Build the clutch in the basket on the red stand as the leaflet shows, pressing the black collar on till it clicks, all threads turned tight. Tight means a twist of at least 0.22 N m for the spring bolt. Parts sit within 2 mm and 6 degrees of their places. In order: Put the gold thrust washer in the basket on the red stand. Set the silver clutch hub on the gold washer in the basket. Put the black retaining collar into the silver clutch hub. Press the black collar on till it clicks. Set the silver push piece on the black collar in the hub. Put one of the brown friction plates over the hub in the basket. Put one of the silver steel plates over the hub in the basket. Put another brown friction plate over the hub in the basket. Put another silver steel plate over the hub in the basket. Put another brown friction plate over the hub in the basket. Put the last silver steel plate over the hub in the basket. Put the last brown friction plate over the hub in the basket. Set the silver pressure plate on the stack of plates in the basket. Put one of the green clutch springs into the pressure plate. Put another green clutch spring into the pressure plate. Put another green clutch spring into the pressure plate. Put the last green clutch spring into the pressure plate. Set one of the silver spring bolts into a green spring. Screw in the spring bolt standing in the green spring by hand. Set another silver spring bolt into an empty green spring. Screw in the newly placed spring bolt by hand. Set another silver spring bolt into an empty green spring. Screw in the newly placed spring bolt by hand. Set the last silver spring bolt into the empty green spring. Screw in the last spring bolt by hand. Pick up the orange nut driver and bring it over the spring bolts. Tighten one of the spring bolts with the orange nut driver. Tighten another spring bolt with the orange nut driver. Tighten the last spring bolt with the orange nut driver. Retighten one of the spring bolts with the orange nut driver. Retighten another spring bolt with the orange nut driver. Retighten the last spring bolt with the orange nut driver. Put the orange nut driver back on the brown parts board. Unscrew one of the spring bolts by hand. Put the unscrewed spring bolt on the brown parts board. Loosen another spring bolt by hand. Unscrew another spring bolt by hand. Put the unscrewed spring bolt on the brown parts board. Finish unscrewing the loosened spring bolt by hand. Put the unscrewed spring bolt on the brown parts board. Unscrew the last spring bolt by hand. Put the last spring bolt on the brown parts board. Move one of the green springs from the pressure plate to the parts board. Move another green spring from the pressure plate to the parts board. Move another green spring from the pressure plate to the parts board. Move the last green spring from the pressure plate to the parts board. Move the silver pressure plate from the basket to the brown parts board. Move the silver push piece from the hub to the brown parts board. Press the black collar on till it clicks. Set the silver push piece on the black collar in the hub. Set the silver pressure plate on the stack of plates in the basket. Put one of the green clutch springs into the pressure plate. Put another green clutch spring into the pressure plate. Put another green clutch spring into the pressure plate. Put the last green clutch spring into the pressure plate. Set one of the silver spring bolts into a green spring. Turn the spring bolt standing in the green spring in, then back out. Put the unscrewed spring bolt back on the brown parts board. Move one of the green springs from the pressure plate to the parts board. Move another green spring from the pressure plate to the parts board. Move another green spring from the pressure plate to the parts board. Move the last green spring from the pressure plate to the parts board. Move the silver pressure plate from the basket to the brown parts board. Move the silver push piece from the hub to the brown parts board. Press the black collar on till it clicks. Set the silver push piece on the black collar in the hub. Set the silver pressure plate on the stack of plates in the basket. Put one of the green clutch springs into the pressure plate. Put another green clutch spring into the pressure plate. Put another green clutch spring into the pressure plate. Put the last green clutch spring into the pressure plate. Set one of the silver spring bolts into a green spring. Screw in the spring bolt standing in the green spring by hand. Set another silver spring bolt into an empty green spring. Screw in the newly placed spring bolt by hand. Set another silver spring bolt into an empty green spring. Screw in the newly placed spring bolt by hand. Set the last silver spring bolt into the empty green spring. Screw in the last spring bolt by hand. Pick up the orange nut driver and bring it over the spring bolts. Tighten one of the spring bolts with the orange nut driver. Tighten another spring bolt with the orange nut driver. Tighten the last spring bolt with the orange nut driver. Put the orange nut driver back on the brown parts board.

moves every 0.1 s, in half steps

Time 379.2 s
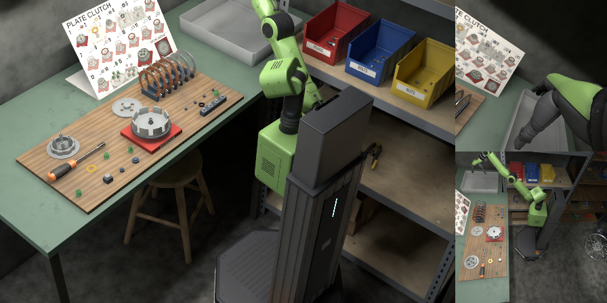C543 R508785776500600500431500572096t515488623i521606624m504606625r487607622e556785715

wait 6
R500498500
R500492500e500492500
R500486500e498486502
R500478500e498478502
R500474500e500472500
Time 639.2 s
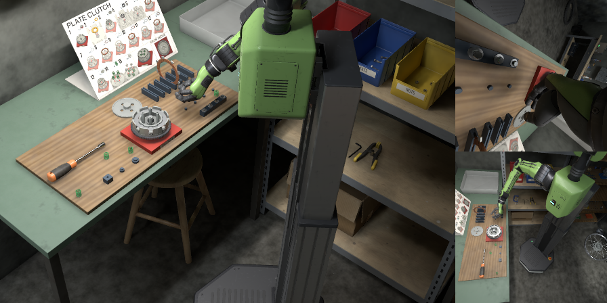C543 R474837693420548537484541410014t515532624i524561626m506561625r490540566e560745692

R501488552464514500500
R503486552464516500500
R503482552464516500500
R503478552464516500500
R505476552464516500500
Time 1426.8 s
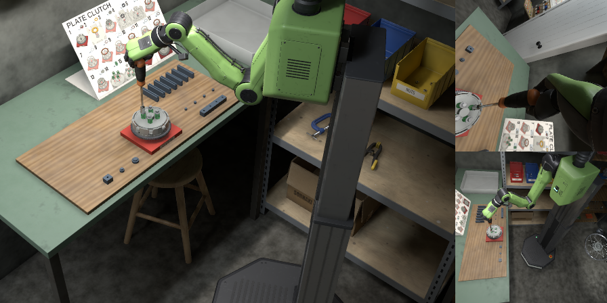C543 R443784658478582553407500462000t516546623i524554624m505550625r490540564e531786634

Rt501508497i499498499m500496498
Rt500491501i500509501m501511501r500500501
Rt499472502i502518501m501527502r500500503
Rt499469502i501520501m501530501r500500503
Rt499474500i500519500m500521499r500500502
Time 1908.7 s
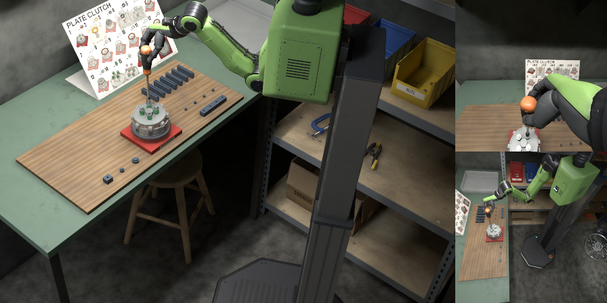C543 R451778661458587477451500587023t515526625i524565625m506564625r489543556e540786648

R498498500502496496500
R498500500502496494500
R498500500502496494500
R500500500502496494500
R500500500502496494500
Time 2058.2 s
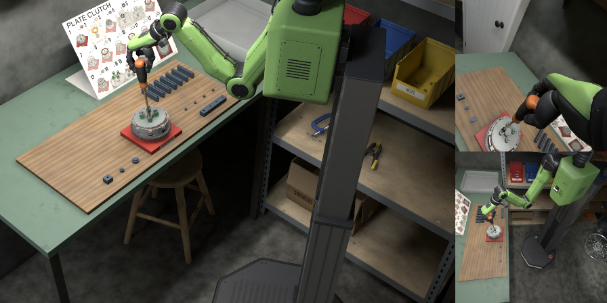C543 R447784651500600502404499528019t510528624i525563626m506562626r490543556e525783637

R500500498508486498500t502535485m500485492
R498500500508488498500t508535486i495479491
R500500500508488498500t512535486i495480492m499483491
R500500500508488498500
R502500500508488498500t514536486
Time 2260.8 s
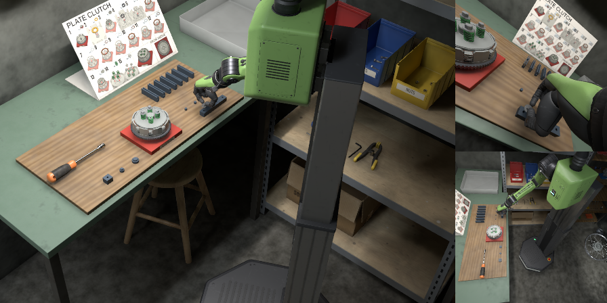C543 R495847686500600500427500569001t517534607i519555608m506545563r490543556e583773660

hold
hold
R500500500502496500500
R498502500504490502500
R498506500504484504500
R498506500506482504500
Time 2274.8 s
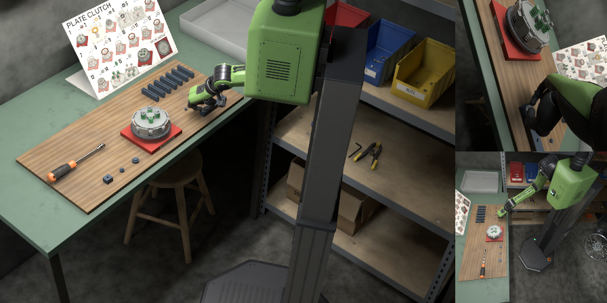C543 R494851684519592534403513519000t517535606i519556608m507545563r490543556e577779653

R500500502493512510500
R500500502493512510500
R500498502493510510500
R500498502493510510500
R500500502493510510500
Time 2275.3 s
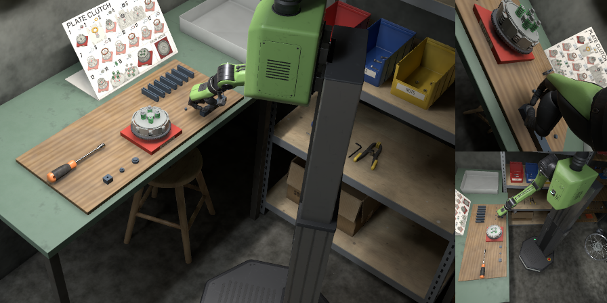C543 R494851684513595527404505528000t517535606i519556608m507545563r490543556e579777655

R500500502493512510500
R500498502492512508500
R500498502492512508500
R500500502492510508500
R502500502492512508500
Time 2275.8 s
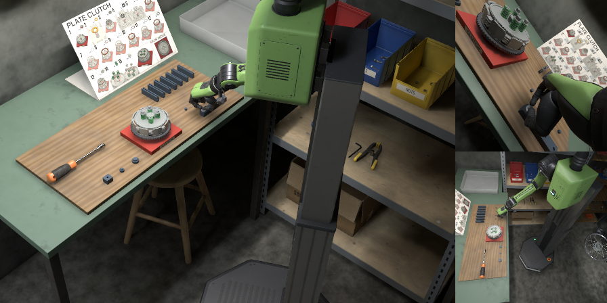C543 R494851685508598519407500538000t517535606i519556608m507545563r490543556e581776656

R502498502492512508500
R500500502492512508500
R500500502492512508500
R502500502492512508500
R502500502492512508500
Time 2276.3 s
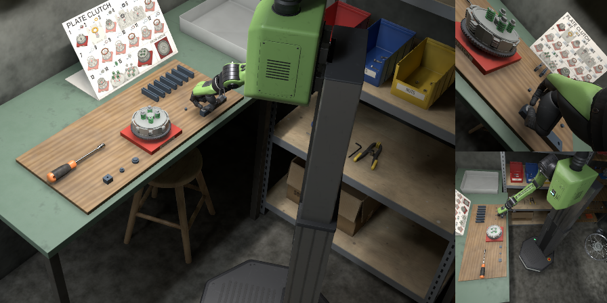C543 R495851685502599511412496547000t517535606i519556608m507545563r490543556e582775657

R502500502492512506500
R502500502492512506500
R502500502492512508500
R502500502490512509500
R502500502490514507500
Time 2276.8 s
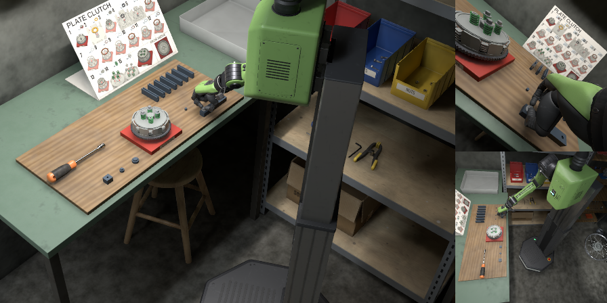C543 R495851685496600504418495557000t517535606i519556608m507545563r490543556e583774658

R500500502492514504500
R500502502492512504500
R500502502492512506500
R502500502492514506500
R502498502492514504500
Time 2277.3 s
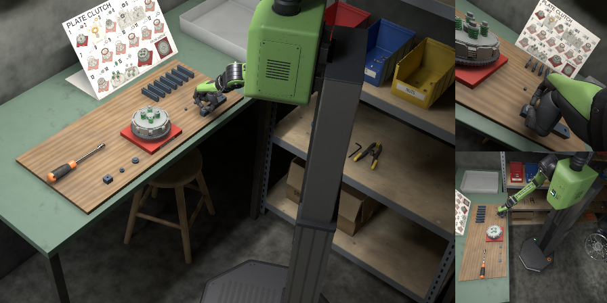C543 R495852685491600497426496567000t517535606i519556608m507545563r490543556e584773659

R500500502494510504500
R500504502496506504500
R500504502498504502500
R500502500
hold
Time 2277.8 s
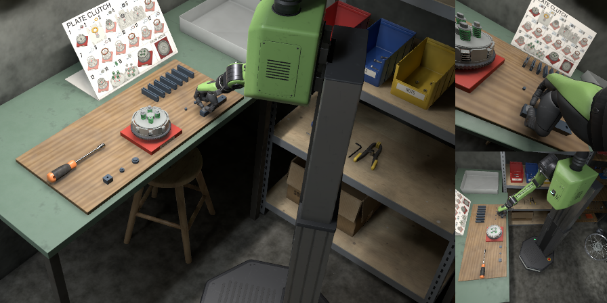C543 R495852686489599494429496570000t517535606i519556608m507545563r490543556e584773659

R500500500500500500500
hold
hold
hold
R500504500
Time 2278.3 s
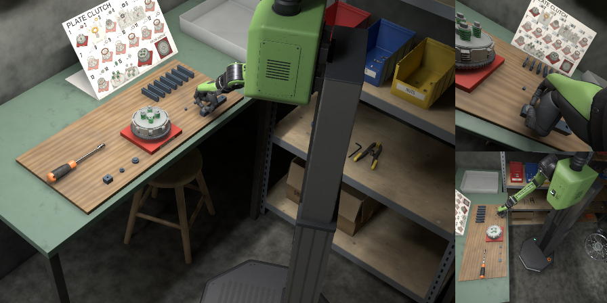C543 R495852686489599494429496570000t517535606i519556608m507545563r490543556e583773659

R500506500
Rt501504499i501495497m500500499
Rt501503499i501496498
Rt500501500i500499499m499500500
Rt500499500i500501500m500500501
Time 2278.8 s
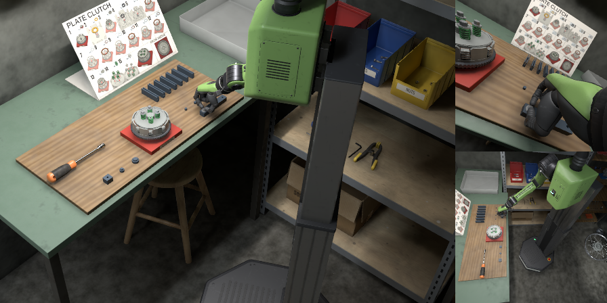C543 R495853686489599494429496570000t517535606i519556608m506545563r490543556e583774659

Rt500498500i500502500
Rt500496501i500504500
Rt500495500i499507500m500500501r500500501
Rt500498500m500499505r500498505
Rt500499500m500498507r500497506
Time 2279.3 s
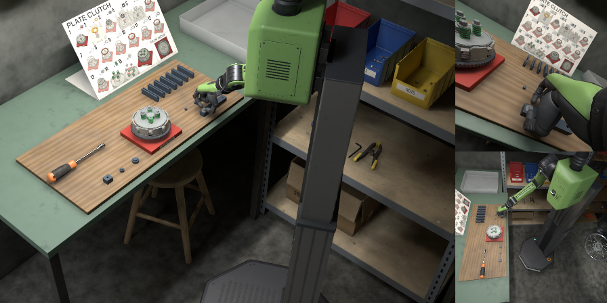C543 R495853686489599494429496570008t517531606i518563608m507544567r490541559e583774659

R500498498m500499507r500498507
R500488498m500500505
R496476498500502500500m500500503r500500503
R481462489502500498500m500500502
R465456476504496498500
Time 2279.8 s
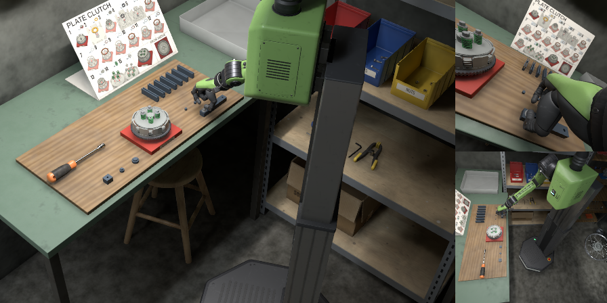C543 R493847684490599495429496570008t517531606i518563608m507543573r490540565e584773660

R442456459506492498500r500500501
R427460448506488496500
R419458444506484494500
R419458444506482494500
R421456446504482494500
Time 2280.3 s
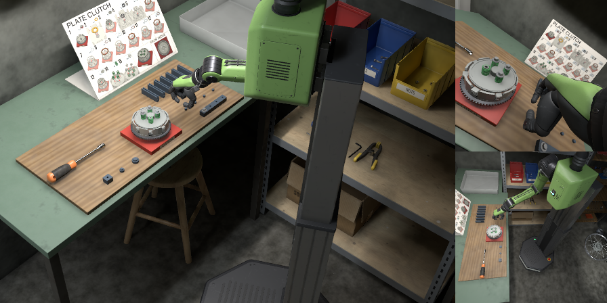C543 R474836672495600499421496561008t517531606i518563608m507543574r490540566e572782651

R423456446502482494500
R427456450502482494500
R435460456502484494500
R452470469500488496500
R469480480500492498500
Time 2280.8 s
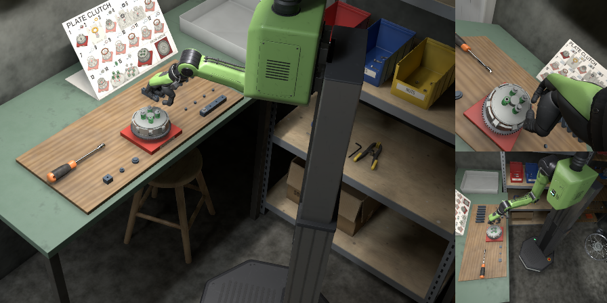C543 R458827661499600500413500550008t517531606i518563608m507544574r490540566e554788641

R487490491
R496496496500498500500
hold
hold
hold
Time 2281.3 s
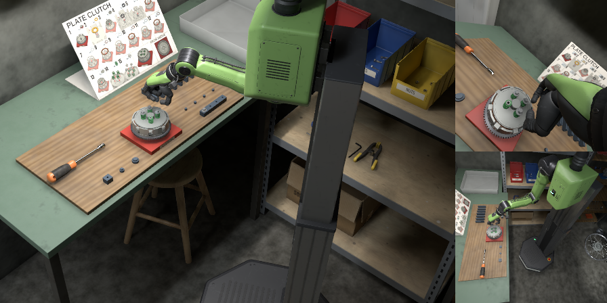C543 R457826661500600500412500548008t517531606i518563608m507544574r490540566e552789640

R500510496500498500500
R498518492500494500500
R497524490500494502500
R497524490500494502500
R498522492500496500500
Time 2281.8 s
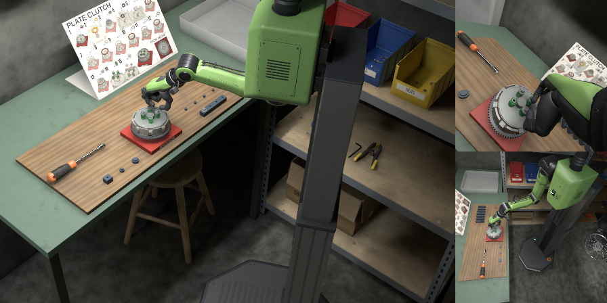C543 R457831659499600500411499545008t517531606i518563608m507544574r490540566e552789637

R498516496
R498510500500500498500
R500508500
hold
hold
hold
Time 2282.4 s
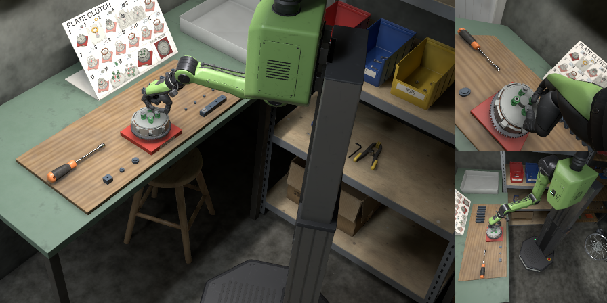C543 R457833659500600500410500544008t517531606i518563608m507544574r490540566e551789637

hold
hold
R500502502
hold
hold
Ri499500500
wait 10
Rt500505500i500495500
hold
Ri501495500
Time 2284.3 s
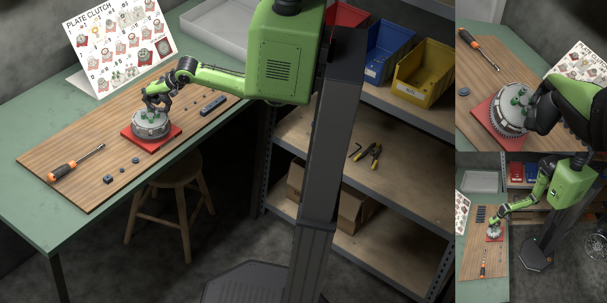C543 R457833659500600500410500544003t517534607i518560608m507543574r490540566e551789637

Rt500499500i501495500
Rt500497500i501495500
Ri500495500
Ri500495500
Rt500502499i500499499
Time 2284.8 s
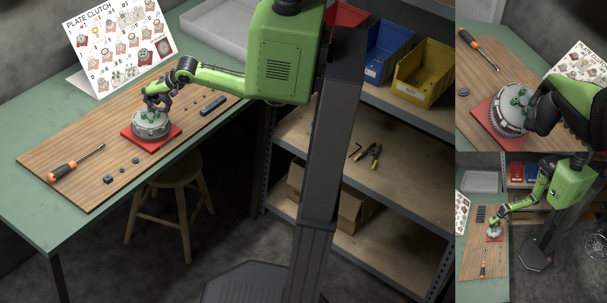C543 R456833659500600500410500544002t517532607i519554608m507543574r490540566e551789637

R502502498t501505498i501497498m500500498r500500497
Rt501506498i501497497m500500497
Ri501496497m500500497r500500497
Ri501495497m500500497r500500497
Rm500500497
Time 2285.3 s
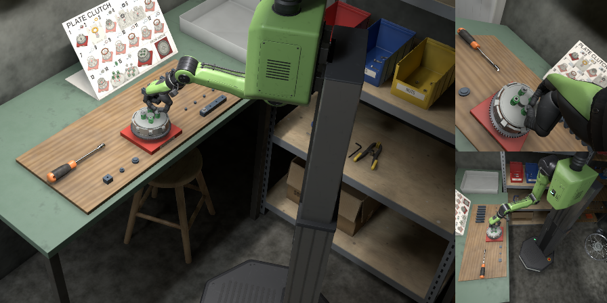C543 R457833659500600500410500544000t518534606i519555608m507544570r490540562e552789637

Rm500500497r500500497
Rm500500497r500501497
hold
Rt500504498m500500497r500501497
hold
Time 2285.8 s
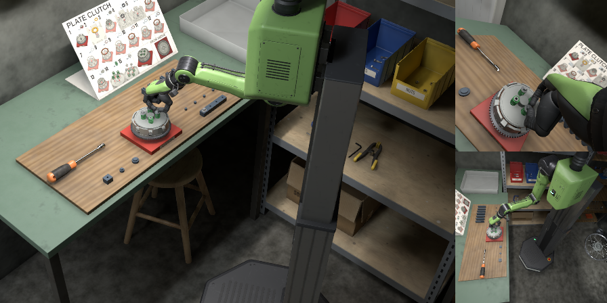C543 R457833659500600500410500544000t518534606i519555608m507544566r490541558e552789637

hold
Rm500501498r500501499
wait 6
Rt500503499i500499499m500500501r500500501
Rt500498500i500504500m500500502r500499502
Ri500505500m500500503r500499503
Rt501497500m500500503
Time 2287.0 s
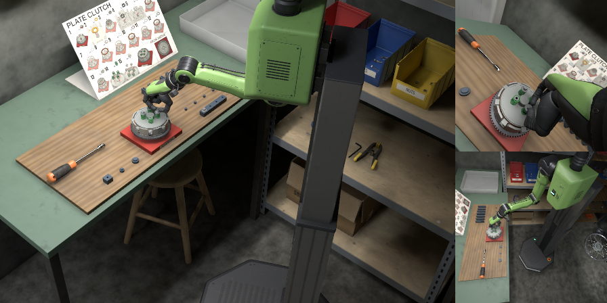C543 R457833659500600500410500544002t518533606i519557607m507545565r490542558e552789637

Rt502498500i499503501r500500502
Rt502499500m500500502
Rt502501500i499500501r500500502
Rt501503500i500498500m500500502
Rt500505499i501494499
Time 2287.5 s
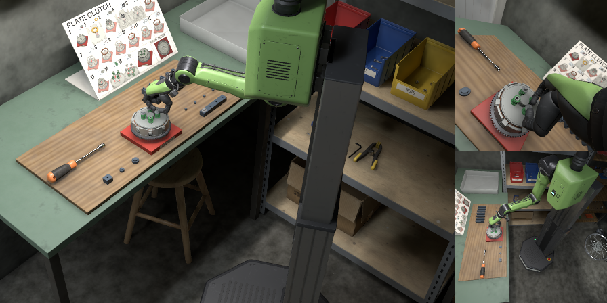C543 R457833659500600500410500544003t520533606i518558608m507545568r490541561e552789637

Rt499507498i501492498
Rt498506498i501493498
Rr500500501
Rt498506497m500500501
Rt498506497i502493497
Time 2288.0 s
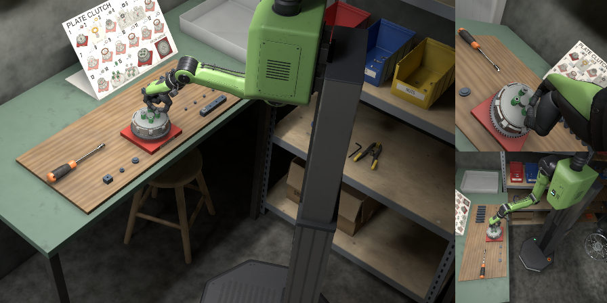C543 R457833659500600500410500544000t518535607i519555608m507545569r490541562e551789637

Rt498507497i503493497
Rt497507497
Rt497508497
Rt498508497i500493497
Rt499508497
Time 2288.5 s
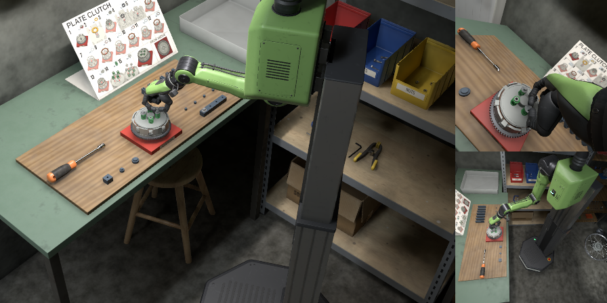C543 R457833659500600500410500544000t514536607i523554609m507545570r490541562e551789637

Rt497501499i503499499
Rt495499499i503502499
Ri503503500
Rt499497500i500504500
Rt505497500i495504500
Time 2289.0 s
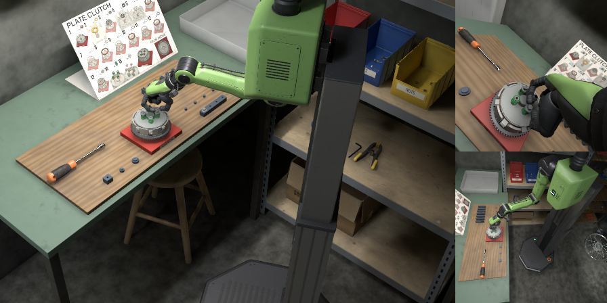C543 R457833659500600500410500544000t509535606i527556608m507545570r490541562e552789637

Rt510497500i492504500
Rt510498500i492502500
Rt506500500i496499500
Rt502504499i499495499
Rt500507498i501491498
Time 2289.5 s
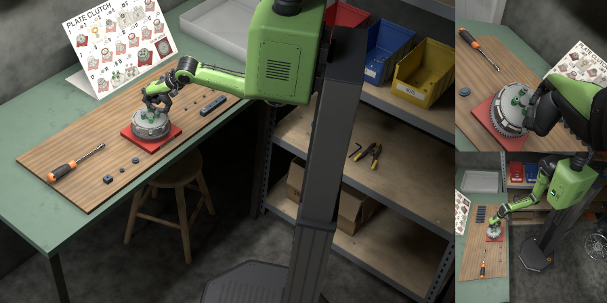C543 R457833659500600500410500544003t520534606i519558608m507545570r490541562e551789637

Rt498507498i501491498
hold
hold
Rt498507497i502493497
Rt498507497
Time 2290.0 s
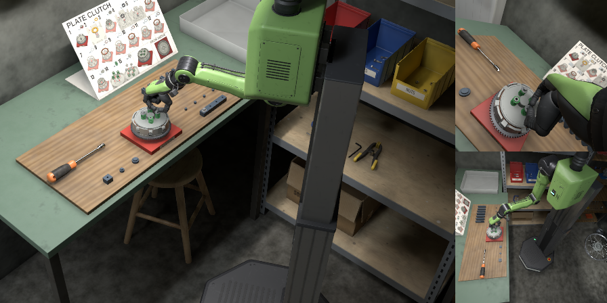C543 R457833659500600500410500544000t517535607i519555609m507545570r490541562e551789637

Rt497507497i503493497
Rt497508497
Ri501492497
Rt499508497i500492496
Rt498502499i502498499
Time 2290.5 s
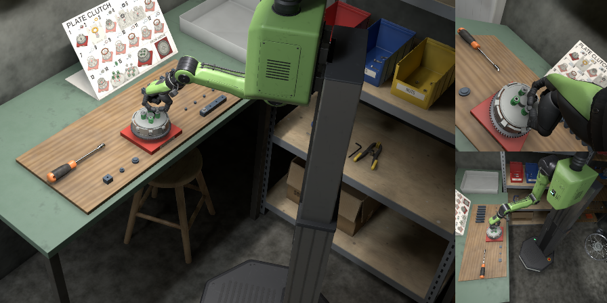C543 R457833659500600500410500544000t512536607i525553609m507545570r490541562e551789637

Rt496500499i502501499
Rt496498499i502503499
Rt498497500i502504500
Rt503497500i498504500
Rt508497500i493504500
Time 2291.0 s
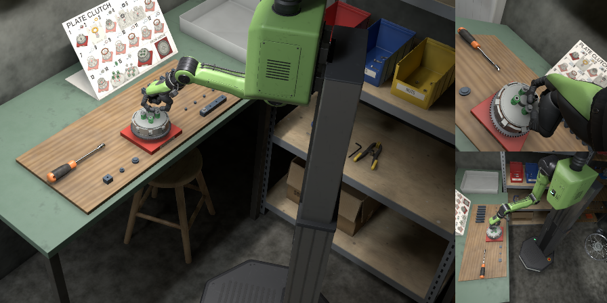C543 R457833659500600500410500544002t511534606i526558608m507545570r490541562e552789637

Rt510497500i491503500
Rt508499500i494501500
Rt504502499i498496499
Rt501506498i501493498
Rt500508498i501491498
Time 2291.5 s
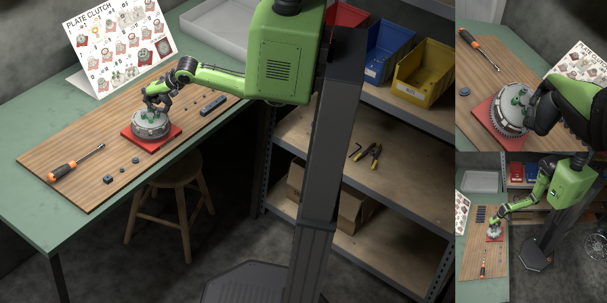C543 R457833659500600500410500544001t520534605i519556607m507545570r490541562e552789637

Rt498506498
Rt498506498
Rt498507497i502493497
Rt497507497
Ri502493497
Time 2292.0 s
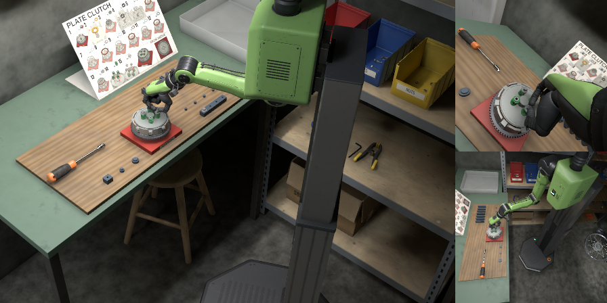C543 R457833659500600500410500544000t517535607i520555609m507545570r490541562e551789637

Rt497508497i502493497
Ri502492497
Rt498509497
hold
Rt500505498i499495497
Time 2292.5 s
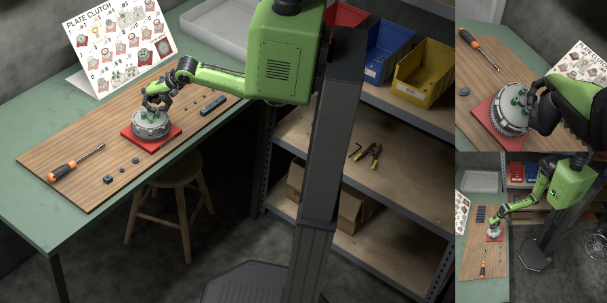C543 R457833659500600500410500544000t512537607i525553609m507545570r490541562e551789637

Rt498501499i501499499
Rt496498499i503503499
hold
Rt501497500i500504500
Rt506497500i495504500
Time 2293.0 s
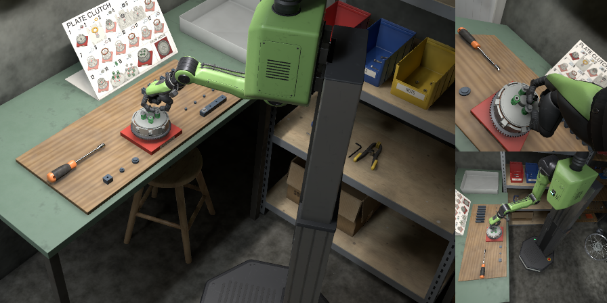C543 R457833659500600500410500544001t510535606i527557608m507545570r490541562e552789637

Rt509497500i493504500
Rt499500500i501500500
Rt499500500i501500500m500500502r500499501
Rt502499501i496502500m499499504r500499504
Ri493504500m499499504
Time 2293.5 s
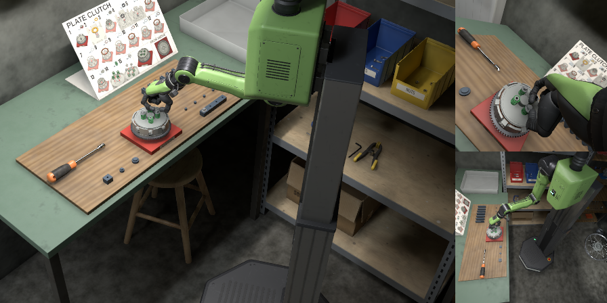C543 R457833659500600500410500544004t515533606i521560608m506544573r490540565e552789637

Rt504500500i495501499
Ri498499500m500500501
Rt501501500
hold
hold
Ri500499500
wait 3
R500500500
Ri500498499
hold
hold
Rt500504500i501495500
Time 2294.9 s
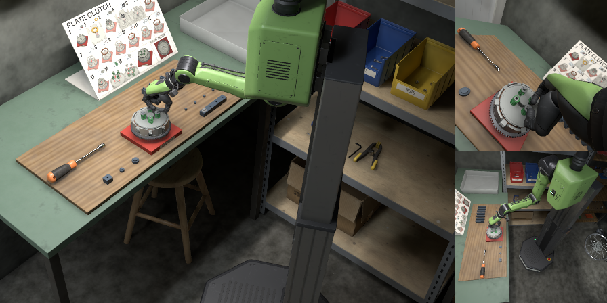C543 R457833659500600500410500544002t518534607i518559607m506543574r490540566e551789637

hold
hold
Rt500499499i499500500
Rt500502497i500497498m500500499r500500499
Rt501504497i501495497m500500497r500500497
Ri501496498
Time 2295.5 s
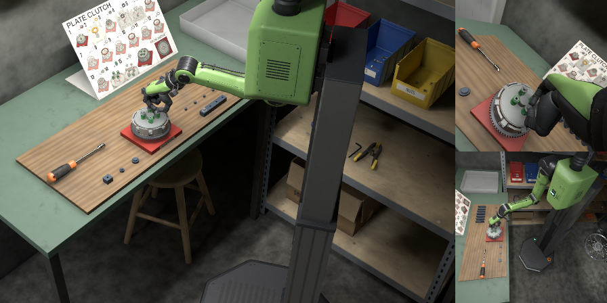C543 R457833659500600500410500544000t517535606i519556608m506544573r490540565e551789637

Ri501495498m500500497r500500497
R500500498t500505498m500500497r500500497
Rm500500497
Rm500500497r500501497
hold
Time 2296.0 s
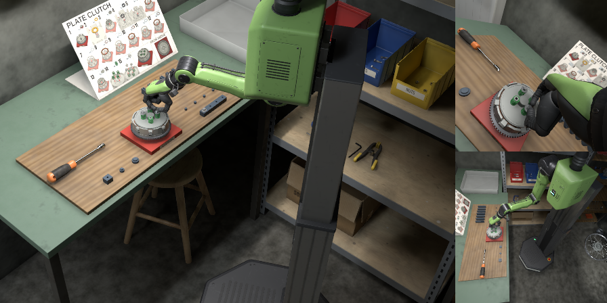C543 R457833659500600500410500544000t518535607i519556608m506544568r490541560e551789637

Rm500500497r500501497
hold
Rm500500497r500501497
hold
hold
